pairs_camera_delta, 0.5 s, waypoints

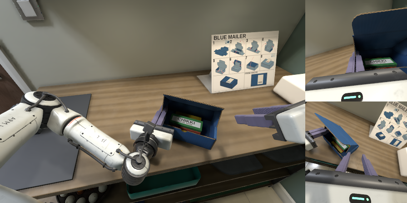R 264 39 370, -6 11 99, 94 -33 9, 46. L 45 30 537, 34 -52 79, 94 20 -27, 2. Base. Head 20 42. Camera 473, 0 -74 -67

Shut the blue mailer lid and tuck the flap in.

R: position x=-34 y=-74 z=+12 rotation rx=-14.5 ry=-17.2 rz=-28.0 grip=+18 | L: position x=+0 y=+0 z=+1 rotation rx=-0.2 ry=+0.1 rz=-0.1 grip=-2 | base forward=+0 left=+0 turn_left=+0.0
